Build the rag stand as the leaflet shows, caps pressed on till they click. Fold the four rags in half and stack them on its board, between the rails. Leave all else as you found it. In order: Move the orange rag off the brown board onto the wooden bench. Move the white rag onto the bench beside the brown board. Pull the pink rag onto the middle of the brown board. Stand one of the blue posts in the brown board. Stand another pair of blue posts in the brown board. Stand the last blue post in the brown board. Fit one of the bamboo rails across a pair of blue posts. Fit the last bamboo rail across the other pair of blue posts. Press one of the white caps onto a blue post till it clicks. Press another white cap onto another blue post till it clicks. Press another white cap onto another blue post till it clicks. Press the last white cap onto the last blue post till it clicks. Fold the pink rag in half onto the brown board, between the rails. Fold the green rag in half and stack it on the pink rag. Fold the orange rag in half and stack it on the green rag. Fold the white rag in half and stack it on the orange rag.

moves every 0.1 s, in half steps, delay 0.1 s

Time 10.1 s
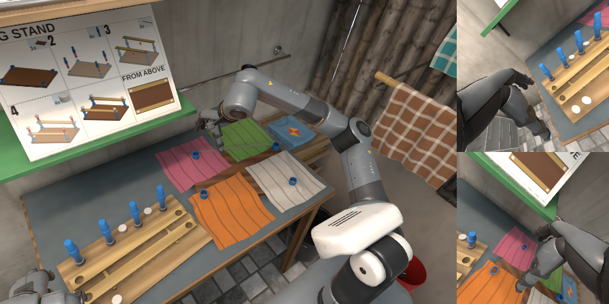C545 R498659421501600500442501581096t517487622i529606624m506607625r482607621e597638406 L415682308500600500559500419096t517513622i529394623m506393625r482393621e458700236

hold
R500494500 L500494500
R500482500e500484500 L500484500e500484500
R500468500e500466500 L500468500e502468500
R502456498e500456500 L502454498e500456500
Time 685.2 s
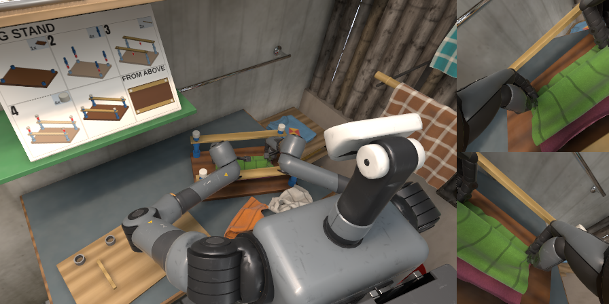C545 R556720462497599510478489597000t515539623i524549625m506549624r487548621e639684384 L509720453499599511510511401000t517453622i525441624m506445625r487449621e459672348

L500500502
hold
hold
hold
R500500498498500500500 L500500498498500500500
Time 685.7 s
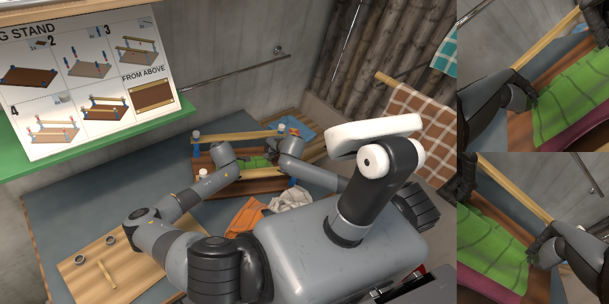C545 R556720463497599512478488597000t515539623i524549625m506549624r487548621e639684384 L509720453499599512510512401000t517453622i525441624m506445625r487449621e459672348

R500500494496500498500 L500500496496500500500
R502500492494500498500 L500500494494500500500
R503502490492500498500 L500500492492500500500
R501500490490500497500 L501500490492500500500
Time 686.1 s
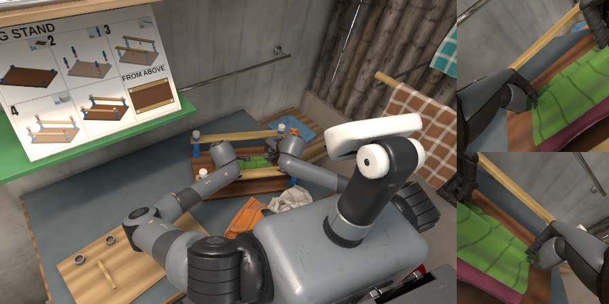C545 R557720462498600509478490597000t515539623i524549625m506549624r487548621e639684384 L509721452499600509510509401000t517453622i525441624m506445625r487449621e459671349

R500500492490500497500 L501500490492500500500
R500500494494500498500 L500500492492500500500
R502500494496500498500 L500500496494500500500
R502500496496500500500
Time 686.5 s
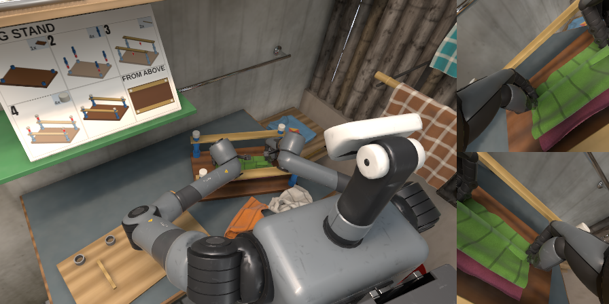C545 R557721460500600503478497597000t515539622i524549625m506549624r487548621e639684385 L509721450500600503510504401000t517453622i525441624m506445625r487449621e459671349

L500500498
hold
hold
hold
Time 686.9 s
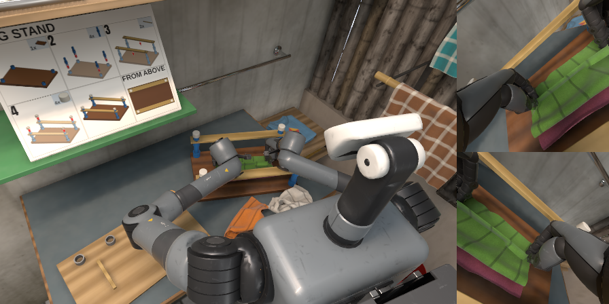C545 R557721459500600502478498597000t515539622i524549625m506549624r487548621e639684385 L509721450500600502510502401000t517453622i525441624m506445625r487449621e459670349

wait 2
R500502500 L500502500
R500504500 L500504500
L500504500
R500504500 L500504500
hold
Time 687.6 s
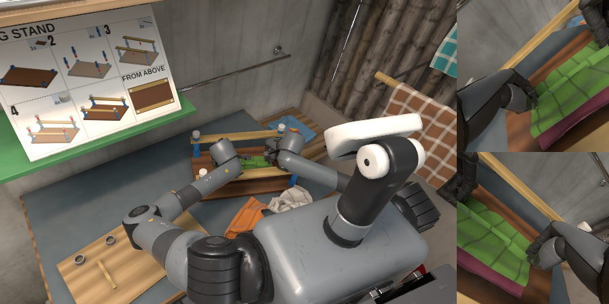C545 R557721459500600502478498597000t515539622i524549625m506549624r487548621e638684385 L509721450500600502510502401000t517453622i525441624m506445625r487449621e460671349

R500504498 L500504500
hold
R502502500
hold
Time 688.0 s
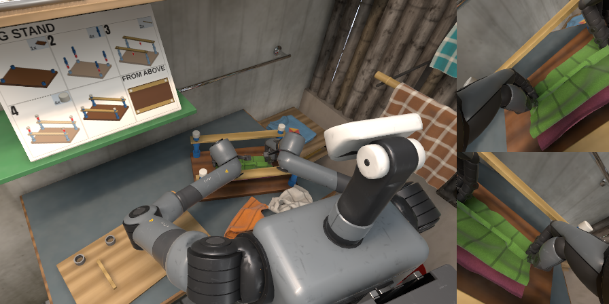C545 R557722459500600502478498597000t515539622i524549625m506549624r487548621e638684385 L509722450500600502510502401000t516453622i525441624m506445625r487449621e460671349

hold
R500502500
R500502502t505523490i499485493m500494496r500502500 L498500502t504480489i499511495m500509495r500498500
R500502504t503509496i500498498m500503499r499507500 L498500504t502496496i500504498m500501497r499493500
R500502506t502495500i501510500m500511500r499513500 L498500506t500513501i500497500m500493499r499490500
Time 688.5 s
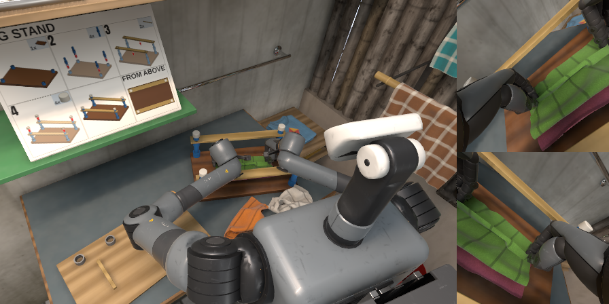C545 R557722459500600502478498597000t515540622i524550625m506550624r487549621e638684385 L509722450500600502510502401000t517453622i525441624m506445625r487447621e460671349

R500502508t502490501i501509499m500511500 L498500508t500517502i500495501m500492500r499490500
R498500508t502488502i501513499m500512500r499508500 L498500508t500518502i501494501m500492500
R498498506i501509500m500506500r500505500 L500500506t500510501i500497501m500496500
R498498504t500497501i500504501 L500500504t500503500m500499500
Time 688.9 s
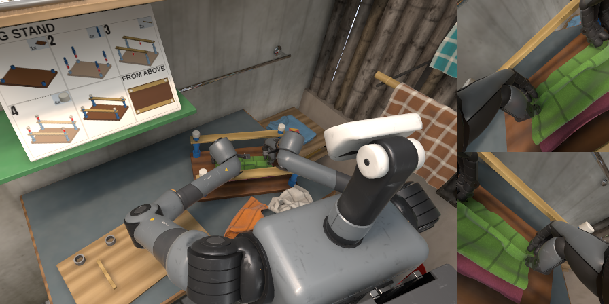C545 R557722461500600502478498598017t517530623i525563624m506564624r486561621e638684386 L509722452500600502510502401017t517470623i525436624m506436624r486437621e460671350

Rm500499500r500502500 Lr500499500
R500500500t500501500 Lt500499500
hold
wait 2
R500496498
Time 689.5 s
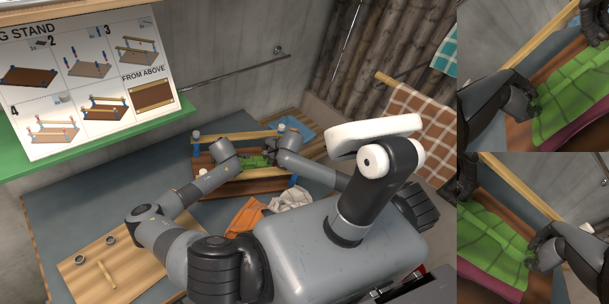C545 R557722461500600502478498597019t517529624i525564625m506564624r486564621e637684386 L509722452500600502510502401018t517471623i525436625m506436624r486435621e461671351

R500492498
R500488496
R500486494498500500500
R503492490
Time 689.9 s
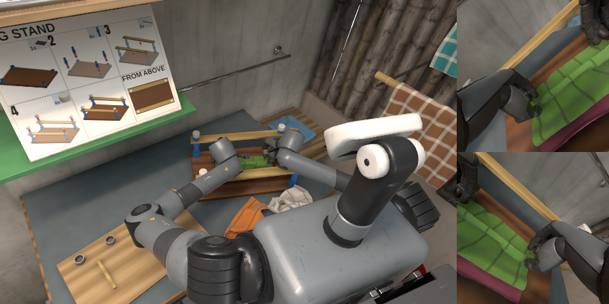C545 R557720461500600502478498597019t517529624i525564625m506564624r486564621e638684386 L509722452500600502510502401018t517471623i525436625m506436624r486435621e461671351

R503498486
R503506488
R500510494498500498500
R500510498
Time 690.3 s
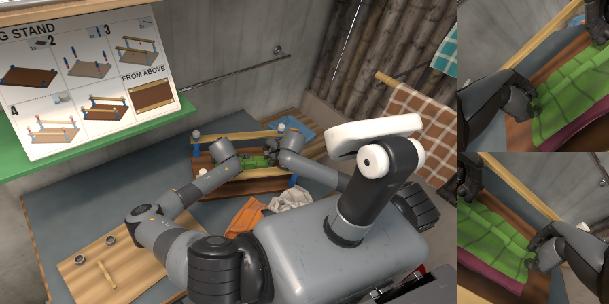C545 R557721458500600501478499598019t517529624i525564625m506564624r486564621e639684385 L509722452500600502510502401018t517471623i525436625m506436624r486435621e461671351

R500506500500500500500
R500504500
hold
hold
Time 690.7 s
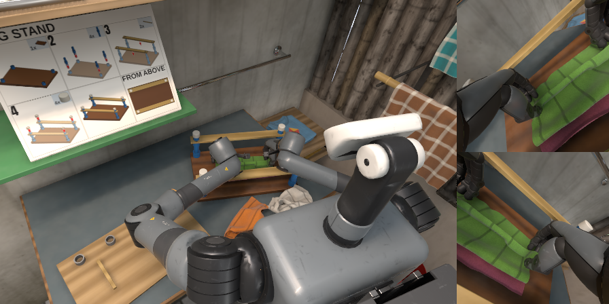C545 R557722458500600500478500598019t517529624i525564625m506564624r486564621e638684385 L509722452500600502510502401018t517471623i525436625m506436624r486435621e461671351

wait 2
R500502500 L500502500
R500504500 L500504500
R500506500 L500506500
R500504500 L500506500
R500504500 L500506500
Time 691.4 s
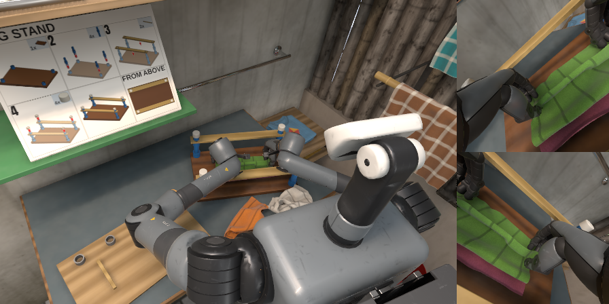C545 R557723458500600500478500598019t517529624i525564625m506564624r486564621e638684385 L509723452500600502510502401018t517471623i525436625m506436624r486435621e461671351

R500504500
R500506500 L500506500
R500506500
R500506500
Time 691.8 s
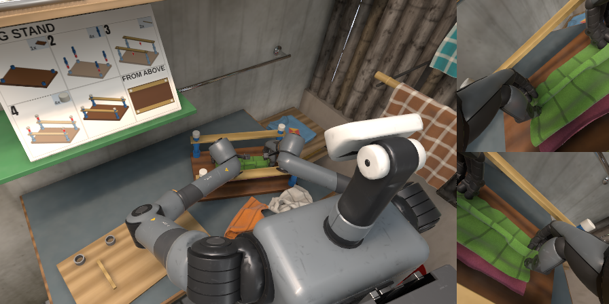C545 R557723458500600500478500598018t517529624i525564625m506564624r486564621e638685385 L509723452500600502510502401018t517471623i525436625m506436624r486435621e461671351

hold
R500506500m500500501
Lm500499501
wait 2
R500506502t500494500i500505500m500506500r499506500 Lt499507501i501493500m500493501r499494500
R500506504t500487500i501511500m500514500r499510500 L500506504t499510500i501489499m500489500r499492500
R498506508498500500500t500482500i501513500m500519500r499513500 L498506506t499511500i501489499m500488500
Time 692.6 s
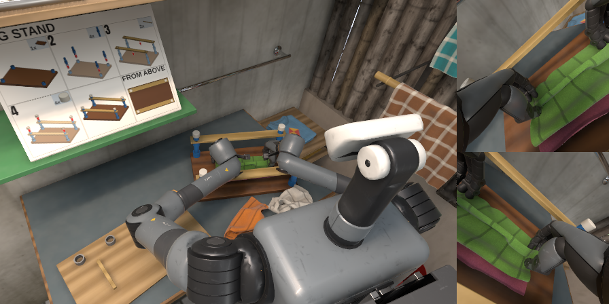C545 R557724458500600501478499598022t517528623i525567625m506566624r486567621e638685385 L509723452500600503510503401022t517472624i525433625m506434625r486432621e461671351

R498506508t500482500m500517500 L498506506t500511500i501493500m500491500
R500504506t500486499m500512499 L500504504t500509501i500499501m500495500
R500504504t500490499i500503500 L500504504t500502501i500498501m500499500r500502500
R500504506t499495499m500503500 Lt500492499i500503500m500504499
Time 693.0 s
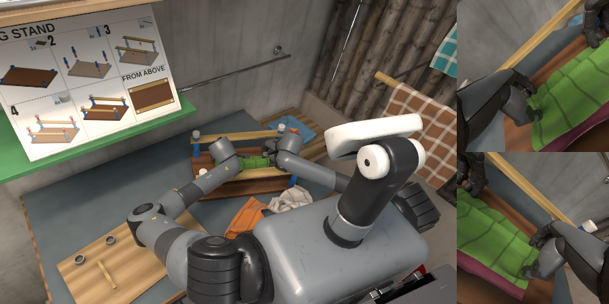C545 R557724460500600500478500598055t517509623i526577625m506585623r485578621e637684386 L508723454500600502510502401040t517480624i526424625m506423625r485428621e462671352

R498504508t500509500i500496499m500500501r500496500 Lt501482497i499507499m500507499
R498504508t501523499i499490499m500494501 Lt502475493i499512497m500508498
R500506508498500500500t502533495i499485497m500490499 Lt502482495i499508498r500501500
R500506506t502528494i499486497m500491499r500498500 L500504502t500495499i500503500m500503500r500503500
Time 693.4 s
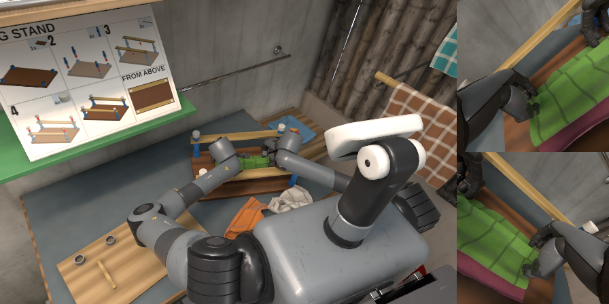C545 R556724462500600500478500598030t518527622i525567623m506581624r485575621e636684386 L508724454500600502510502401009t518458619i525434623m506431623r485430621e462671352

Rt501514497i499491498m500491499r500494500 Lt499505503i500498501r500504500
Rt500499501i500497500r501493500 L500502500t499508503
R500502498t499492503i500500501m500496501r501493500 Lt499507503i500497501r500503500
Rt499492503r500495500 Lt499506502m500500501
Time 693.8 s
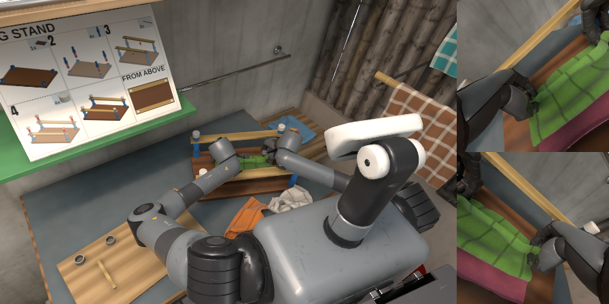C545 R556724462500600500478501597011t518539619i525560622m506573623r485569621e636684387 L508724454500600503510503401012t518462621i525434623m506432623r486434621e462671352

Rt499493502i500501501r500496500 Lt499506502i500497501
Rt499494502r500497500 Lr500501500
Ri500502502 Lr500501500
Rt500496501i500502501 Lt500505501
Rm500499501r500499500
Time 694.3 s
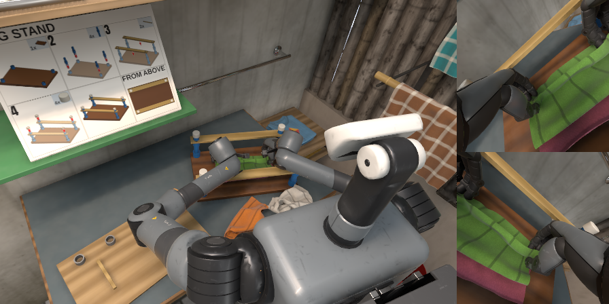C545 R556724462500600500478500597020t517531622i525562624m506573624r486563621e636684387 L508724454500600503510503401016t517464622i526431624m506432624r486436621e462671352

Rt500497501i500501500 Lt500505501
Rt500497501r500499500
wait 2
R500498498500500500500t500498501m500499500 L500498498t499505501
R500488498502500500500t500497501i500503501m500498500r500503500 L500486496500500500500t499506501i500501500r500499500
R500470500506500502500t500496501i501506501m500497500r499506500 L500470496502500500500t499507501i500502500m500501500r500497500
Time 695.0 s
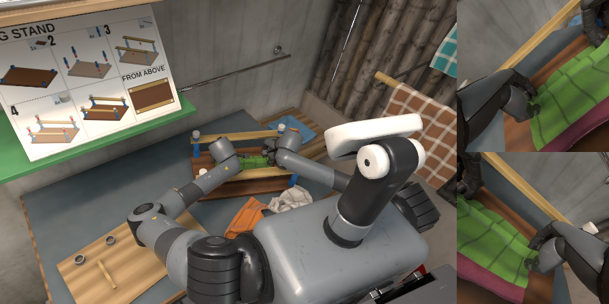C545 R556723462500600500478500597024t517527624i525563624m506571625r486563621e636684387 L508723454500600502510502401021t517469623i526431624m506432624r486436621e461671351

R500454500508500502500r499506500 L502454494504500500500t500505501
R502448496508498502500 L503448490506500500500
R502446494508498500500r500502500 L501448490506502500500
R500448492506498500500 L500448492504502500500
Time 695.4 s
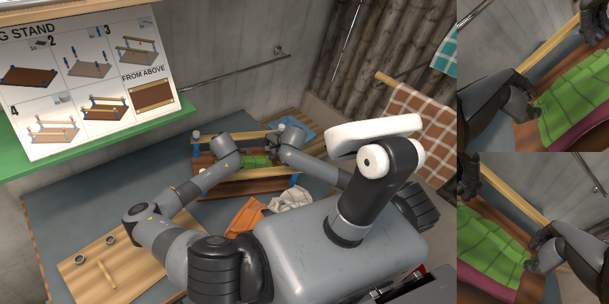C545 R557714462499600506477494597028t517525624i525569625m506569625r485569621e638683387 L509714452500600506510506401024t517473623i525433624m506433624r486433621e459669351

R500448492506498502500 L502448492504500500500
R502446492 L503448490506500500500e484482499
R503448490504498500500 L502448492506502500500
R500450492506498500500e509484509 L500452492504502500500
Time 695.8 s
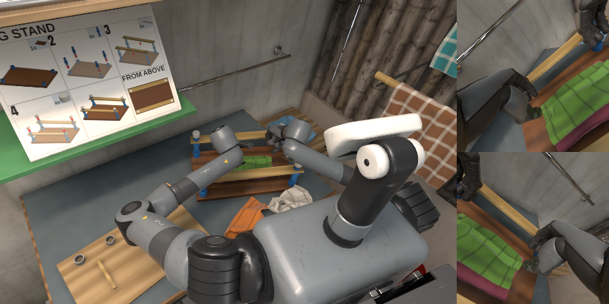C545 R557702460497600509476490597028t517524624i525569625m506569625r485569621e640681388 L509702451499599510509510401024t517474623i525433624m506433624r486433621e456666350

R500456492504498500500 L500456492504502500500
R500466494502498500500 L500466494
R500476496502498500500 L502476496502500500500
R500486498 L502486498
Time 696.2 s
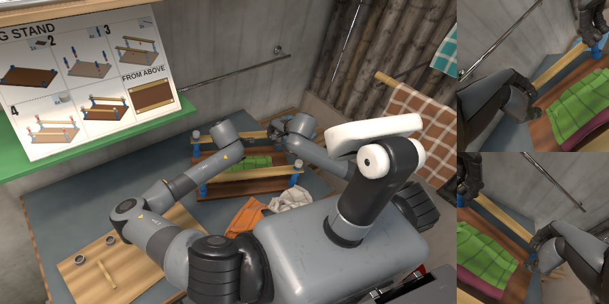C545 R557693458497599513474487596028t517524624i525569625m506569625r485569621e641678389 L509693449499599513508513401024t517474623i525433624m506433624r486433621e454663349

R500494498
hold
R500500500
Rt500501500m500499500r500499500 L500500500t500501500i500499500m500499500r500499500
R494496496t500495500i500505500m500505500r500505500 L499494492502500498500t500507500i501494500m500493500r499493500
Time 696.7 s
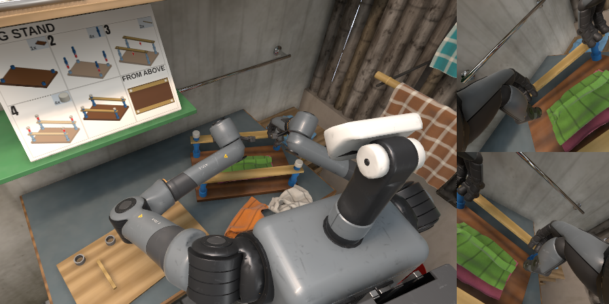C545 R557692458497599513474487596028t517524624i525569625m506569625r485569621e641678390 L509692449499599513508513401024t517474623i525433624m506433624r486433621e454663349

R487492489500496502500t500490500i501511500m500510500r499510500 L497486478502498492500t500510500i501490500m500490500r499490500
R475484478500492500500t500485500i501515500m500515500r499515500 L495478460505496486500
R466478468500488500500 L493468445507494480500
R460478461500486500500 L486468439508494474500
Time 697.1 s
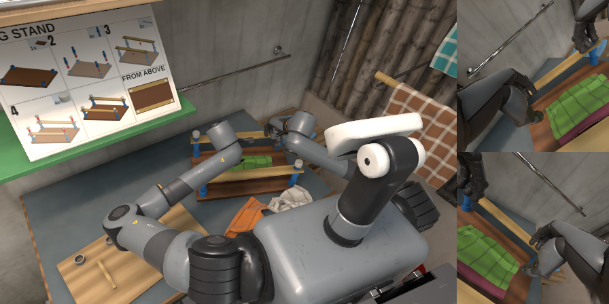C545 R553690455496599513470487595052t517513624i527581625m506581625r484581621e640678390 L509689443506598516511515402043t517483624i526423624m506423624r485423621e451664345

R458484459498484500500 L478474442508496472500
R458490459498482500500 L469482450508498472500
R458498459500480500500 L465486458508498470500
R458500459500480500500 L462490460508498470500e471498412
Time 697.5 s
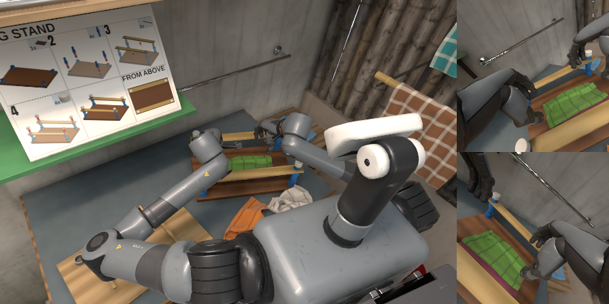C545 R544687446495599511459487590059t517509624i527585625m506585625r484585621e636679392 L504683432525594523518519403044t517483623i526423624m506423624r485423621e443667329

R459502457498480500500 L460492459510498473500e477492412
R459504457498480500500 L460492461510498473500
R459504457500480500500 L460492463508498470500
R460504459500480500500 L460492463508500470500
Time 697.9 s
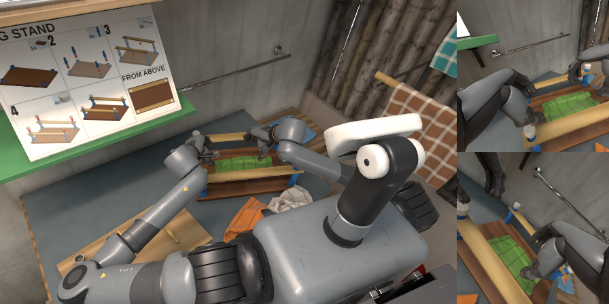C545 R535688437493599510445488583059t517509624i527585625m506585625r484585621e633680393 L496681423544584530524521405044t517483623i526423624m506423624r485423621e439666309

R458504459498482500500 L460492461508500472500
R458506459498482500500e481498511 L462494462508498472500
R459506457500480500500e481498509 L462494462508498470500
R462502462500480500500 L464494466508498472500
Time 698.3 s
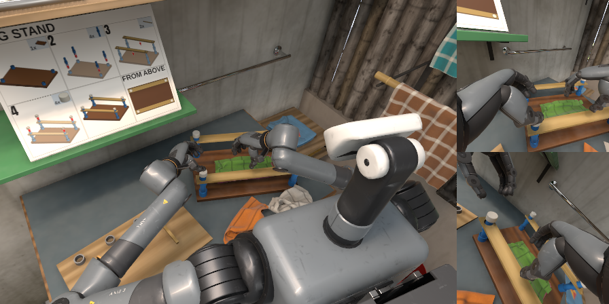C545 R525689427492599509432489573059t517509624i527585625m506585625r484585621e628680395 L487678414563569536530521407044t517483623i526423624m506423624r485423621e437659288

R466502466500484500500 L466494470507498476500
R474504472500488500500 L473496476505498482500
R481502481498490500500 L481498483503500486500
R491502489498494500500 L491500489502500492500
